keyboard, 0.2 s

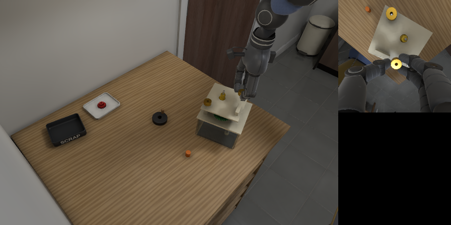R 254 547 590, -1 100 1, 6 -1 100, 14, tips 0 -19 176, 15 18 178, -15 18 178. Base. Camera 754, 2 74 67, 100 -3 0

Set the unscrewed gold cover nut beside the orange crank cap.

> a18 s27 e17 x14
